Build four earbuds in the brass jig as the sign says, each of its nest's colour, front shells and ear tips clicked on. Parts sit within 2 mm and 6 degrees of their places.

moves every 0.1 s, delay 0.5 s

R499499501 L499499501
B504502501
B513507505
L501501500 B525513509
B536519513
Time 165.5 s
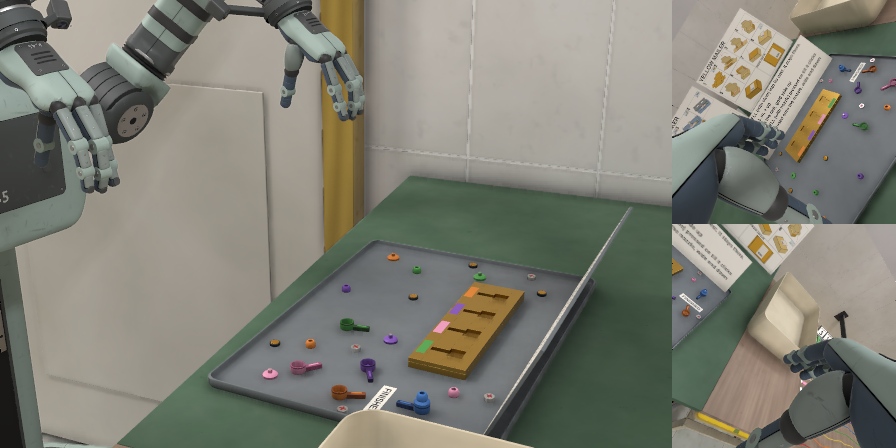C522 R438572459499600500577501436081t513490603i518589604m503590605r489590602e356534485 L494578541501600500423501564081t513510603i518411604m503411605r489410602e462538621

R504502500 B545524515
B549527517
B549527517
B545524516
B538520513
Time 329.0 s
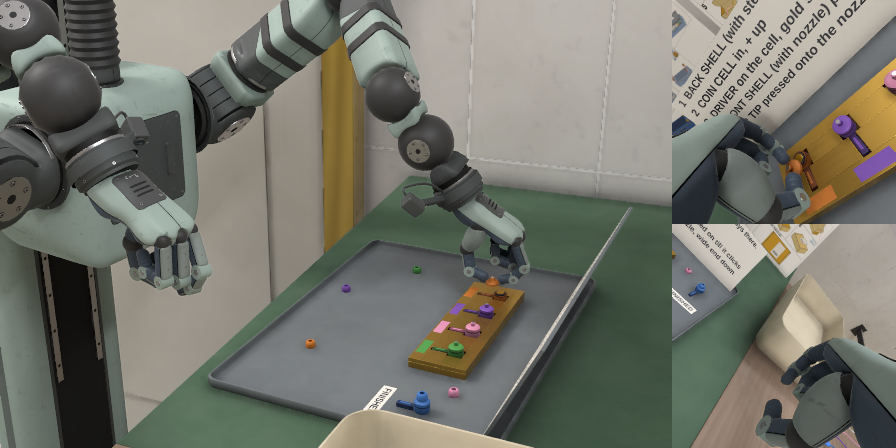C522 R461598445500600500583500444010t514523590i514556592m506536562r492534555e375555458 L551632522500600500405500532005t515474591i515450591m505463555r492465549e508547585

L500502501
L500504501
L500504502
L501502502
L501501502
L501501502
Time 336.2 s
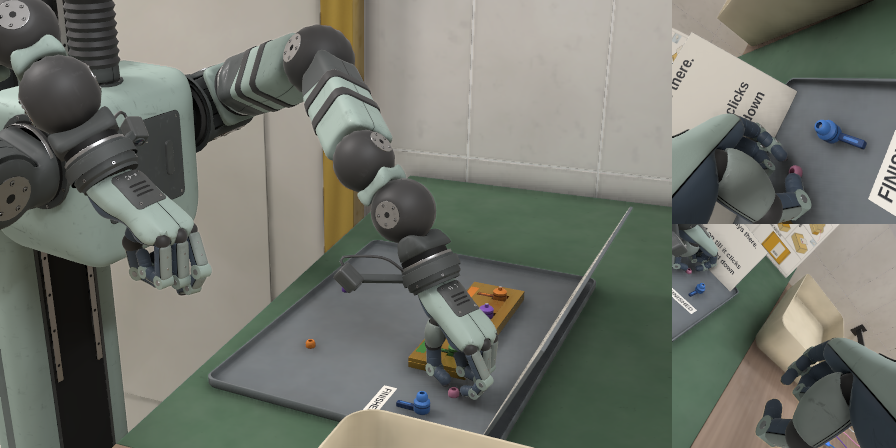C522 R460598445500600500583500444010t514523590i514556592m506536562r492534555e375554458 L530638467500600499436501576008t514475591i515446591m505464562r492466555e495566551

Lt500499500i500501500
Li500501500m500500498r500500499
Lt500499500i500502500m500499500r500500501
Lt500501500i500501500m500500501r500499500
Lt500499500i500501500m500500499r500500499
Lt500498500i500501500m500500501r501500500
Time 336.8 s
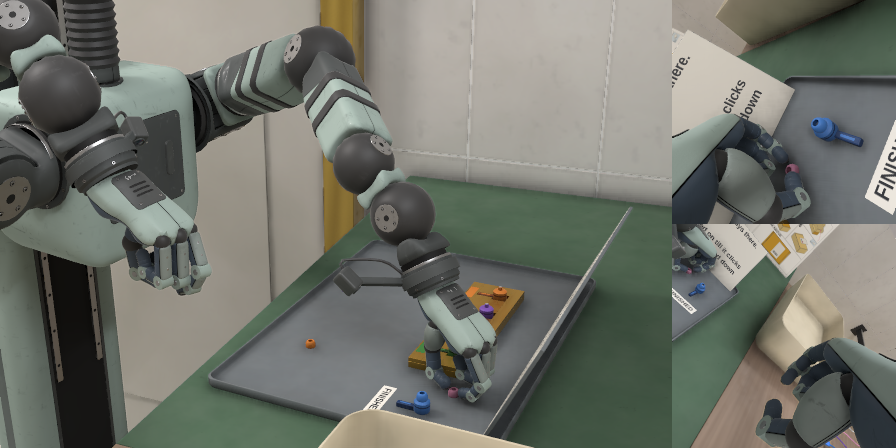C522 R460598445500600500583500444010t514523590i514556592m506536562r492534555e375554458 L530639467500600499436500576004t515473590i515448591m505464562r492466555e495566551

Lt500499500m500500499r500501500
Li500502500r500500499
Lt500498500i500502500m500500501r499500500
Lt500499500m500500501
Li500501499m500500499r500500499
Lt500499499i500502499
Lm500500498
L500499501r500500499
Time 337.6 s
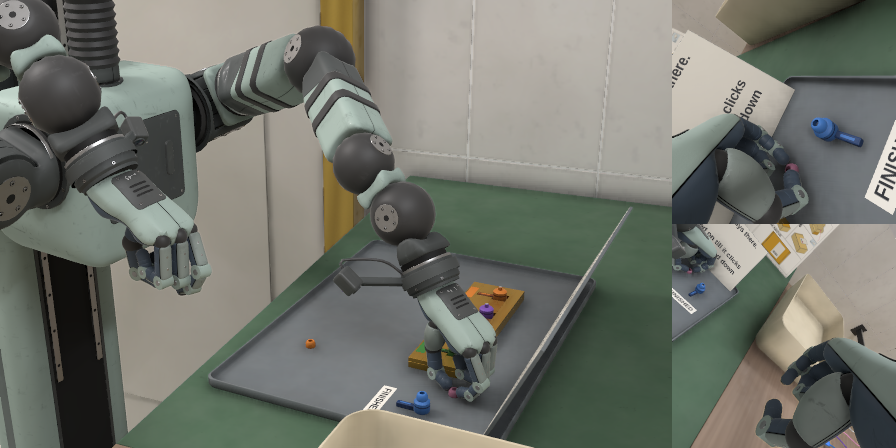C522 R460598445500600500583500444010t514523590i514556592m506536562r492534555e375554458 L530639467500600499436500576002t515472590i515450592m505463561r492466555e495566551

L500498501m500500499
L500497502t500498500
L499496502
L499494501
L500493501
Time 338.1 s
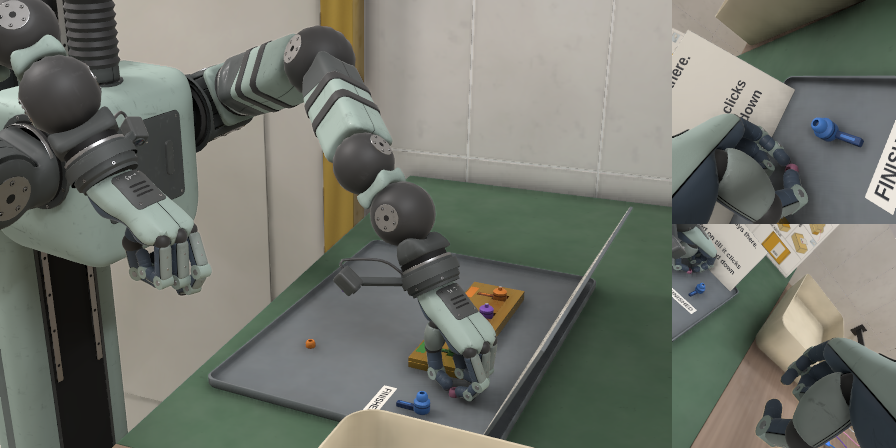C522 R460598445500600500583500444010t514523590i514556592m506536562r492534555e375554458 L530639467500600499436500576001t515471590i515452591m505464560r492466554e495566551

L500494501
hold
hold
hold
L502496512
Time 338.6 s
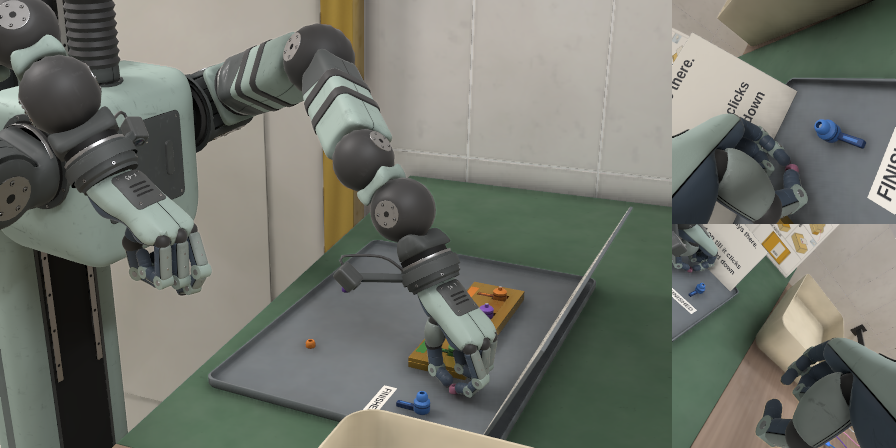C522 R460598445500600500583500444010t514523590i514556592m506536562r492534555e375554458 L530637467500600499436500576001t514471591i515452592m505464559r491466553e495565551

L506492524
L510486537e518479530
L512485545
L512489547
L511495542
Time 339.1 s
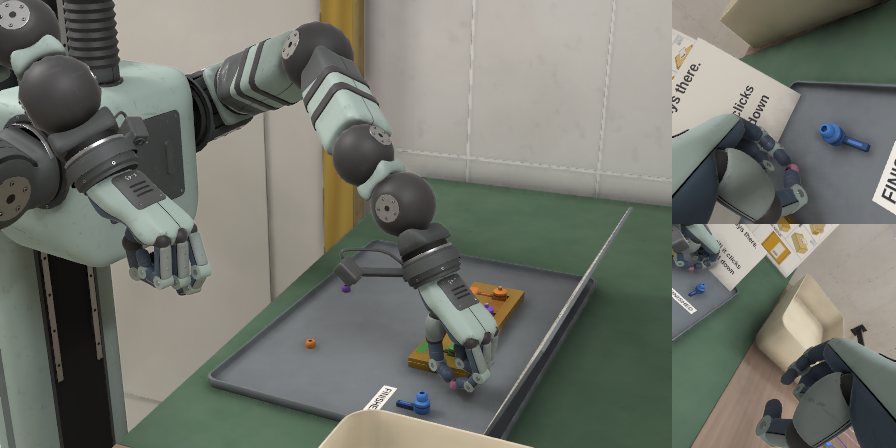C522 R460598445500600500583500444010t514523590i514556592m506536562r492534555e375554458 L530636468500600499436500577001t514471591i515452592m505464559r491466553e495565551

L509498533
L506499523
L503499512
L501500505
hold
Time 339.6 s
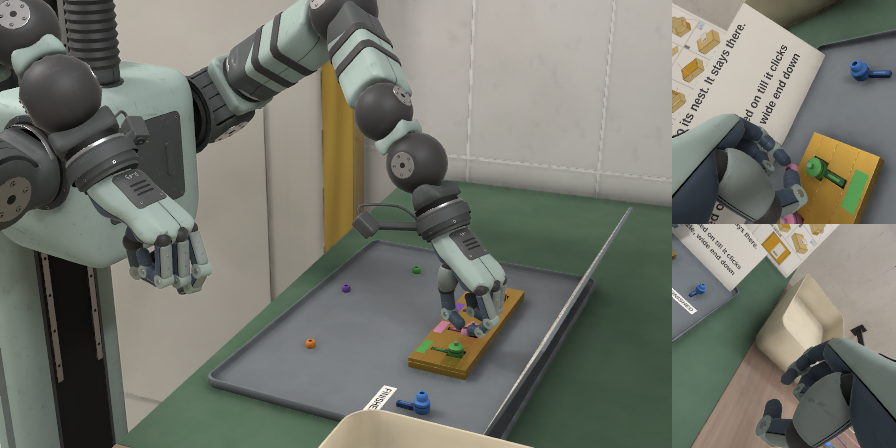C522 R461598445500600500583500444010t514523590i514556592m506536562r492534555e375555459 L537630489500600499435501576001t514471591i515452592m505464559r491466553e504553569

hold
L499502501
L500504501
L501503501
L501502501
L501501501
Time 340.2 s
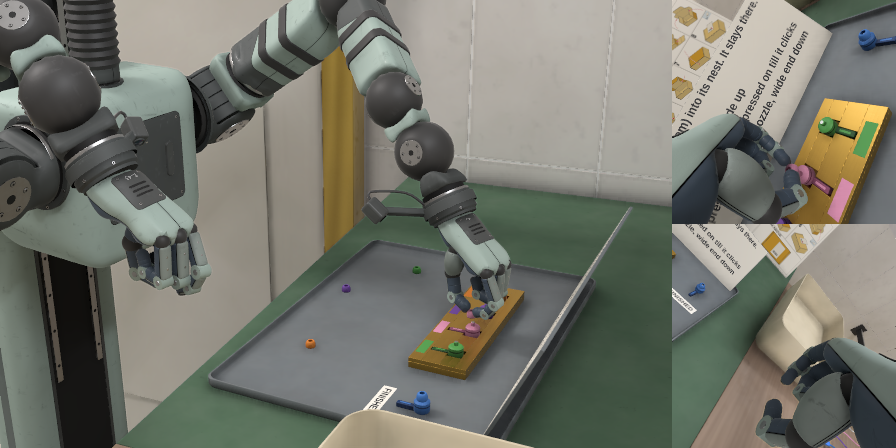C522 R460598445500600500583500444010t514523590i514556592m506536562r492534555e375555459 L539630496500600499436501576001t514471591i515452592m505464559r491466553e507550577

L501501501
L500502501
L499502501
hold
hold
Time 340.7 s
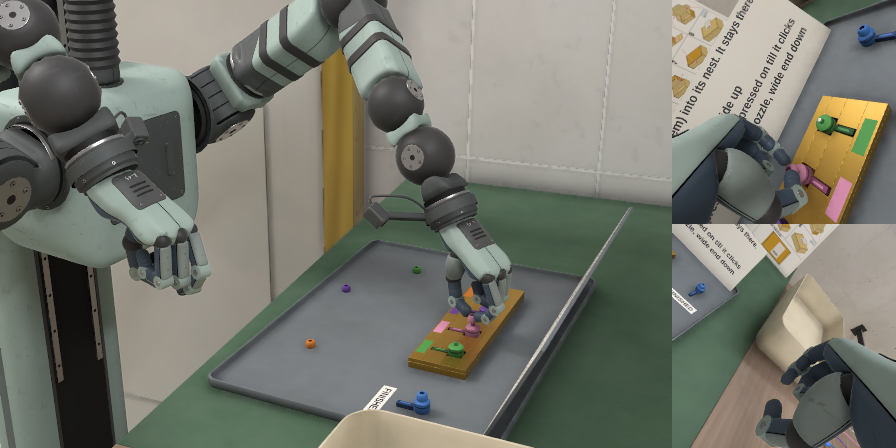C522 R460598445500600500583500444010t514523590i514556592m506536562r492534555e375555459 L540632496500600499435501576001t514471591i515451592m505464559r491466553e507551577

Li500501500
L500500501500499500500t500499500
Lt500501500i500499500
hold
Lt500502500i500498500
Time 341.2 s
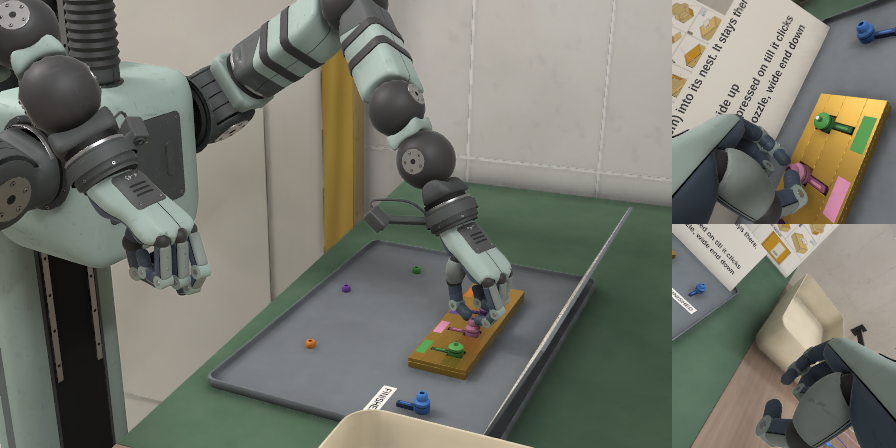C522 R460598445500600500583500444010t514523590i514556592m506536562r492534555e375555459 L540633496500600499435501576001t514471591i515451592m505464559r491466553e507551577

Lt500502500
L500497501t500503500i499496500m500500501r500500501
L500496502500501499500t500497500i500502500m500500503r500500502
L500495502t500494500i500505500
L500496502
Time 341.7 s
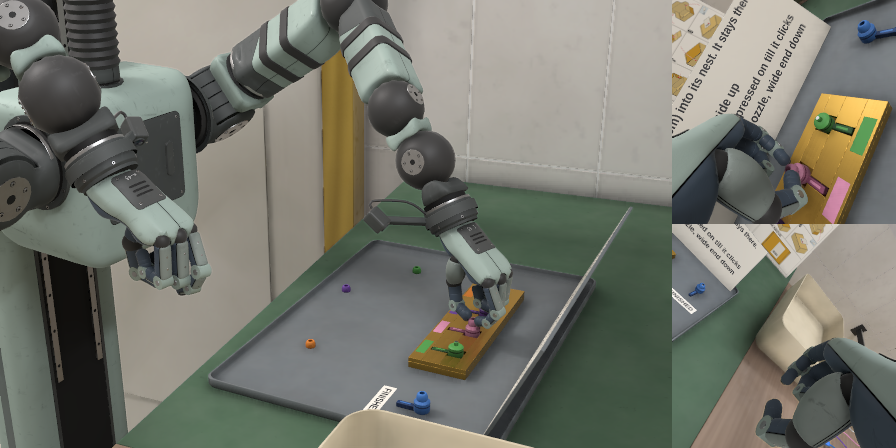C522 R460598445500600500583500444010t514523590i514556592m506536562r492534555e375555459 L540633496500600500435500576002t514472591i515451592m505464559r491466553e507551576

Lt501496500i501505500r500500501
Lt501497499i501505499
Lt500497499
Lt500496500
L499502501t500501500i500501500
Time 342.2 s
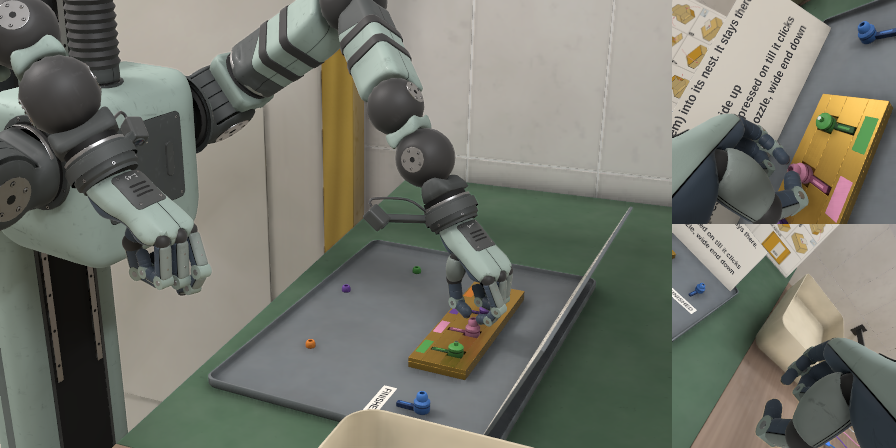C522 R460598445500600500583500444010t514523590i514556592m506536562r492534555e375555459 L540632497501600500436501576001t514471591i515451592m505464562r491466555e507551577

L499506502t500499499i500503499m500500499r500500499
L499509503t500498498m500500498r500500498
L499513504t502490495i502509495m500500497r500500497
L499516505t503484490i503515490m500500497
L499520506t504480487i504517487m500500497r500500498
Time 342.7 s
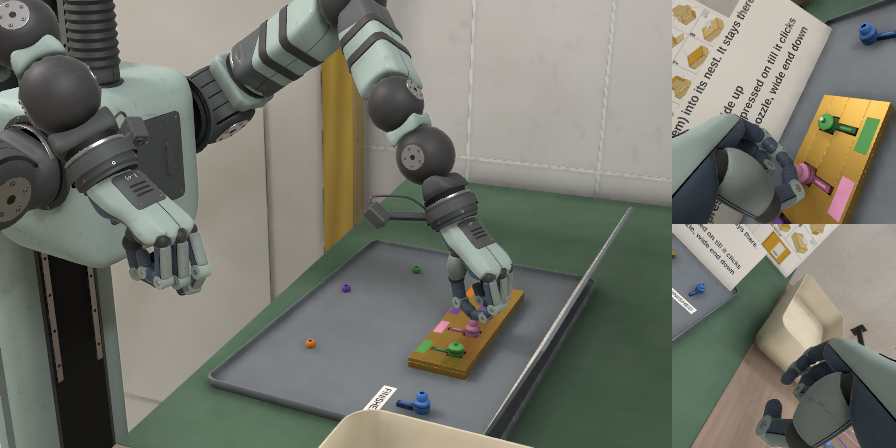C522 R460598445500600500583500444010t514523590i514556592m506536562r492534555e375555459 L540631497501600500435501576000t514466591i516456592m505464562r491466556e507550577

L499522506m500500497r500500498
L499523506r500500498
L499524506m500500497r500500498
L499522505t504481489r500500498
L500515504m500500498r500499498
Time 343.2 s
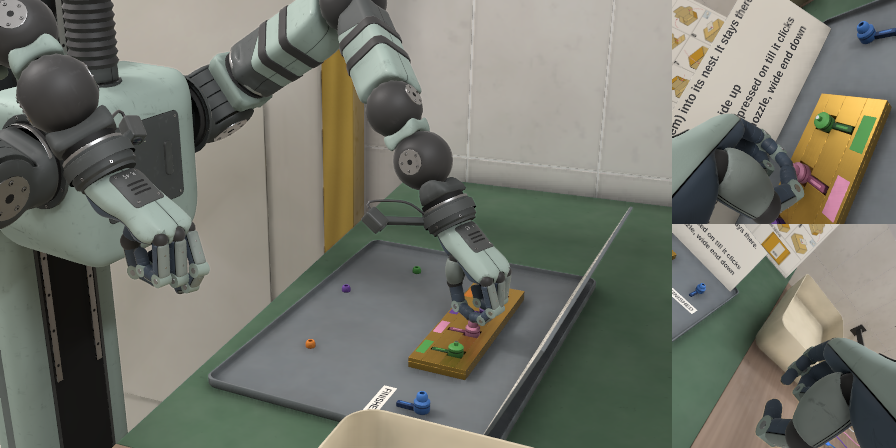C522 R460597445501600500583499444010t514523590i514556592m506536562r492534555e375555458 L540632497502600498435503576000t514466589i516458590m506464559r491466553e508551577

L501507502t500504503i499493503m500500505r500500505
L502501501t500508502i498490502r500501505
L501497500501500501500t500512503i498486502r500500505
L500493500t500515503i498486502
L499490501t500513503i499492501m500500502
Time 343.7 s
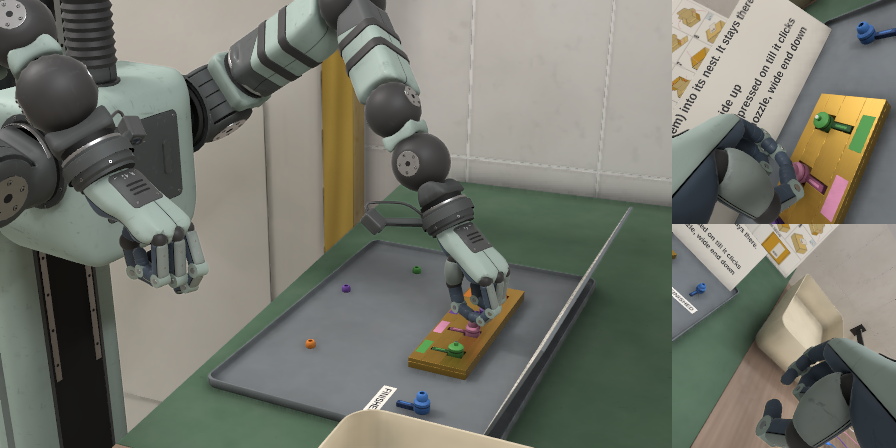C522 R460598445501600500583499444010t514523590i514556592m506536562r492534555e376555458 L540633497503600497435504576000t514466588i516457589m506463555r492466550e508552577

L499492502t500505500i500497500m500500502r500500501
Lt500500499
Lt500498499
Lt500498499
L499499502i500502500
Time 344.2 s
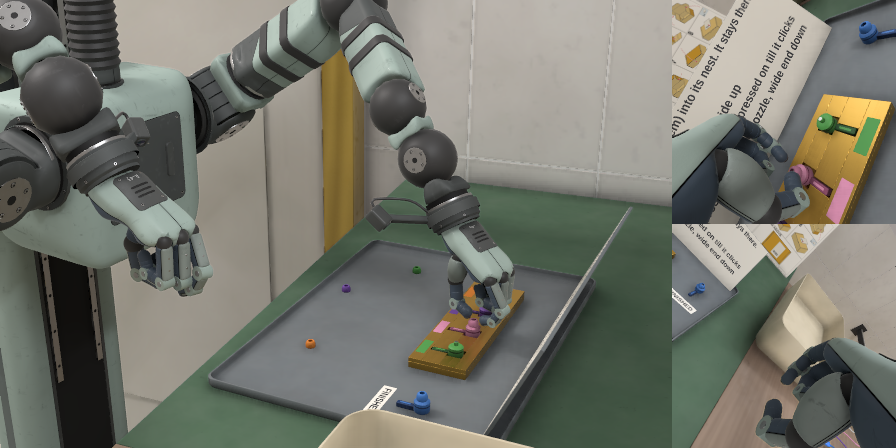C522 R461598445500600500583500444010t514523590i514556592m506536562r492534555e375555459 L540632496500600500435501576009t514476591i515445591m506463560r492466555e507551576

L492499508500503500500i500501500
L484499516500506500500t500493498i501507498m500500499r500500498e504494517
L474500526500508500500t500498500i500502500m500500501r501500500e505490527
L468502534500511500500t500496499i500504499m499500500r500500499
L465503536500512500500t501492497i501507497m500500498r500500498
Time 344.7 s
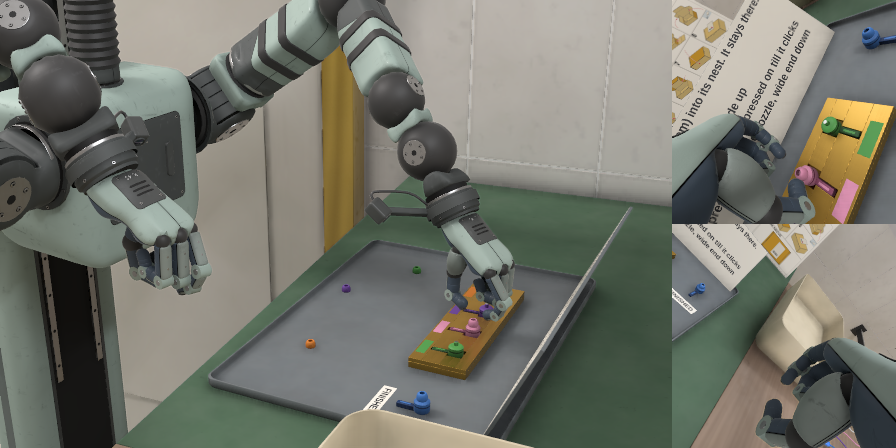C522 R460598445500600500583500444010t514523590i514556592m506536562r492534555e375555459 L540630496501600500435501576015t514480591i514442591m506463562r492466556e506550577

L464504537500512500500t500501501i500498501m500500501r500500501
L464506536500512501500m500500501
L464507536500512501500
L466508534500511500500
L469508531500510500500
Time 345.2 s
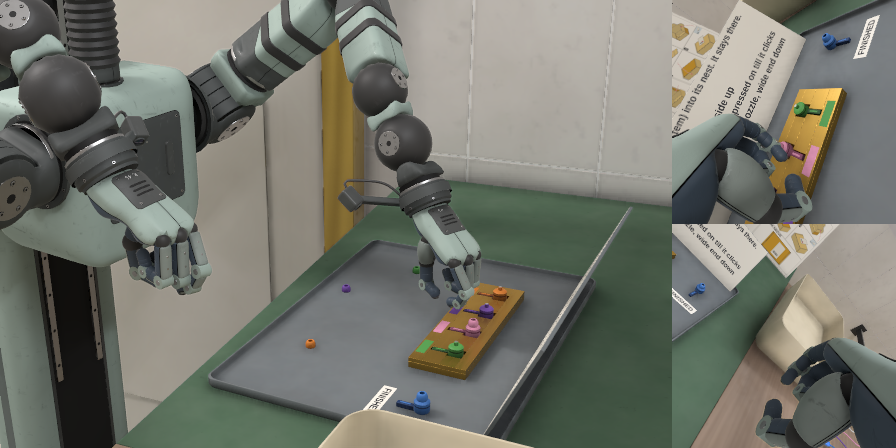C522 R460598445500600500583500444010t514523590i514556592m506536562r492534555e375555458 L530630507501600500445501584008t514476590i515446591m505464562r492466555e508545588

L476506524501508501500
L484504516500506501500
L492502509500503500500
hold
L499500501
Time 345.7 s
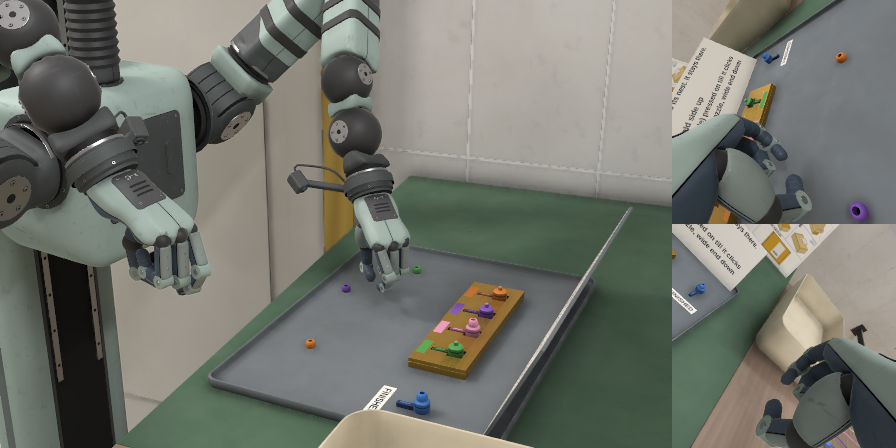C522 R460598445500600500583500444010t514523590i514556592m506536562r492534555e375555458 L511634526501600499465501594010t514476591i515444592m505464562r492466556e508542605

hold
Lt500498500i500502500
L500502501i500501499
L500505501t500498499i500502499m500500499r500500498
L500506501t500498500i500502500m500500501r499500500
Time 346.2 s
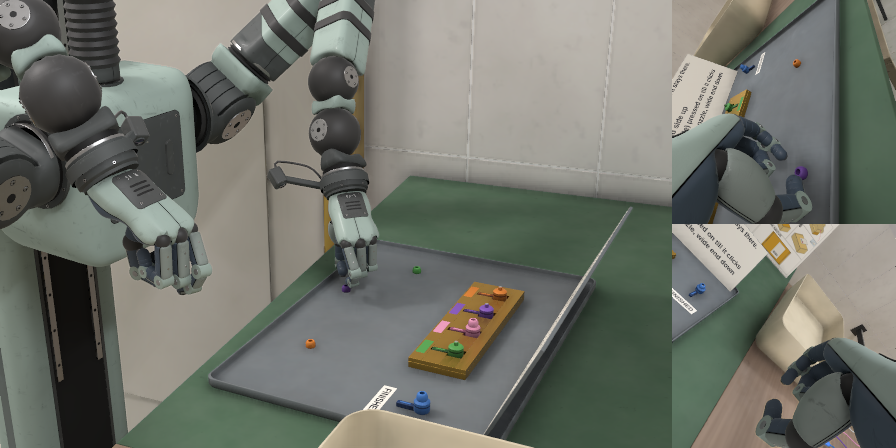C522 R461598445500600500583500444010t514523590i514556592m506536562r492534555e375555458 L504636534501600499474501596010t514477591i515444592m505464562r492466556e508542611

L500505500t500500499i500501500m500500499r500500499
L500503500i500501500m500500499r500500499
L499501501t500501500i500501500m500499500r500500501
Lm500500501r500500501
Lt500499500i500501500m500500499r500500499
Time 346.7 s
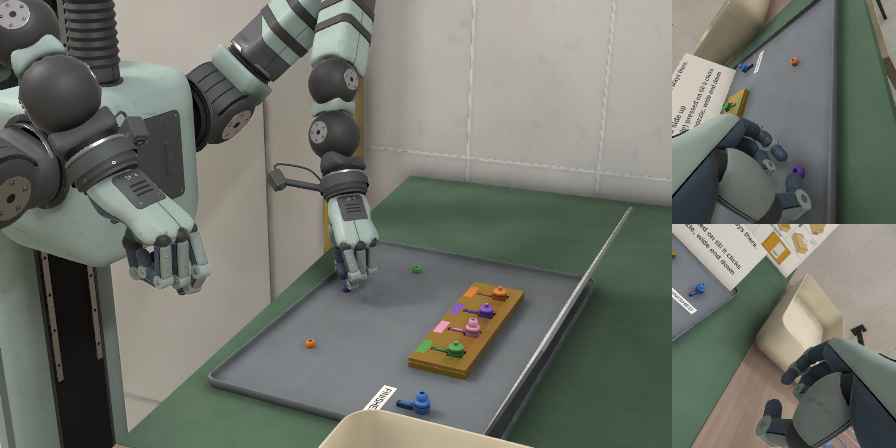C522 R460598445500600500583500444010t514523590i514556592m506536562r492534555e375555458 L504637534501600500473501596008t514475590i515446591m505464562r492466555e509543610

Lt500499500m500500501r500500501
Lt500496500i500503500r500500501
Lt500499500i500501500m500500501r500499500
L500500501i500501500m500500498r500500498
Lt500499500i500502500m499500500r500500499
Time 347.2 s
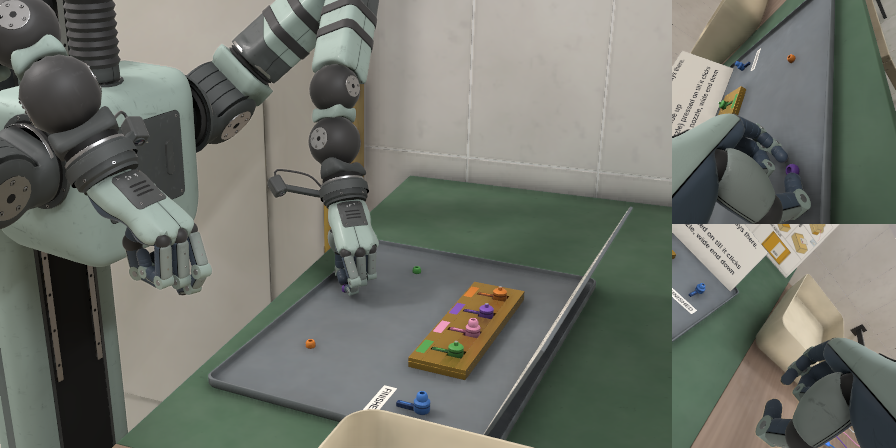C522 R460598445500600500583500444010t514523590i514556592m506536562r492534555e375555458 L504639534501600500473501596006t514474590i515448591m505464562r492466555e510544609

Lt500501500i500501500m500500501
Lt500499500i500501500m500500499
Lt500498500m500500501r500500501
Lt500499500i500501500m500499500
Lm500500501
Lt500499500
Li500501500m500500499r500500499
Lt500498500i500502500m500500501r500500501
Lt500499500m500499500r500500499
Lm500500499
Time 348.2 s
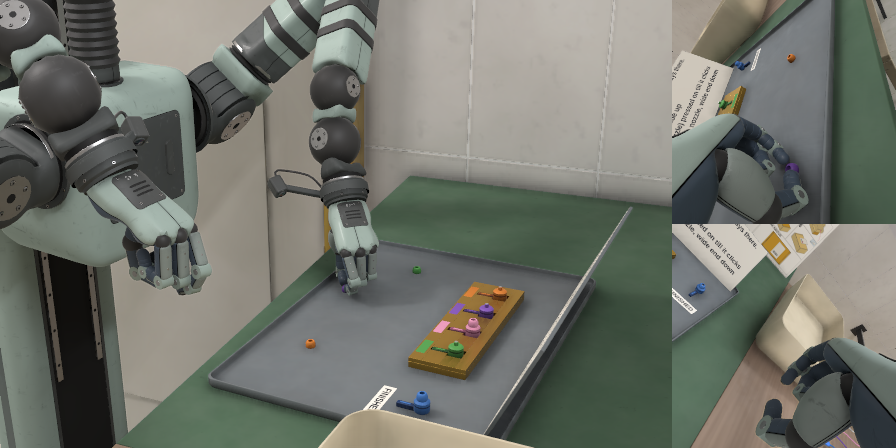C522 R460598445500600500583500444010t514523590i514556592m506536562r492534555e375555458 L504639534501600500473501596002t514472590i515450591m505464562r492466555e510544609

L500499501t500499499i500502499m500500498r500500498
L500498501t500498499m500500498r500500498
L499497501
L499496500m500500499
L500494500e500501504
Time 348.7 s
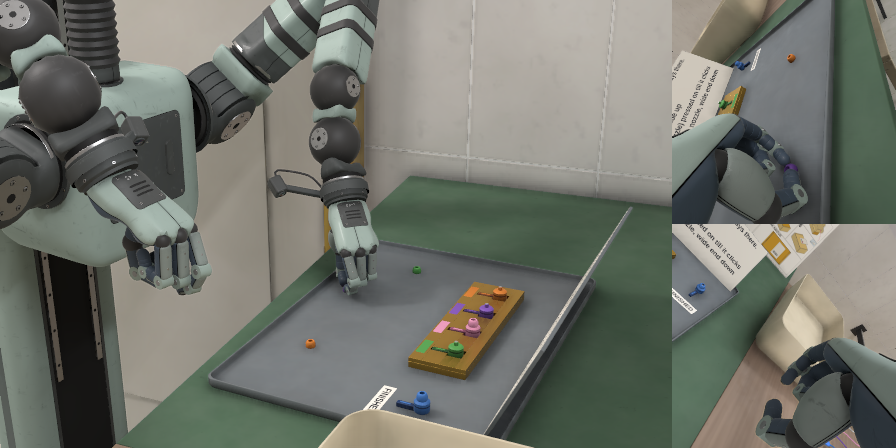C522 R460598445500600500583500444010t514523590i514556592m506536562r492534555e375555458 L504639534501600500473501596001t514471590i515451592m505464562r492466555e510544609

L500493501e499500505
hold
L499498501
hold
hold
